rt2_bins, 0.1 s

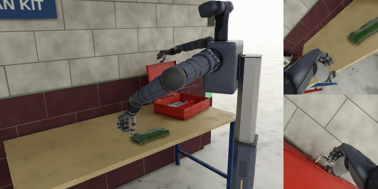R 729 -628 454, 55 -13 -82, 80 -19 57, 25, tips 15 27 124, 21 67 125, 4 68 125, -12 68 121, -27 71 109. L 431 372 195, -1 1 -100, -92 39 1, 24, tips 15 -27 124, 21 -66 125, 4 -66 125, -12 -67 121, -28 -69 109. Base. Camera -227 1323 697, 50 -83 -25, -86 -50 -4

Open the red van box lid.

0 128 128 128 128 128 128 181 128 128 128 128 128 128 128 128 128 128 128 128 128 128 128 128 128 128 128 128 128 190 128 128 128 128 128 128 128 128 128 128 128 128 128 128 128 128 128 128
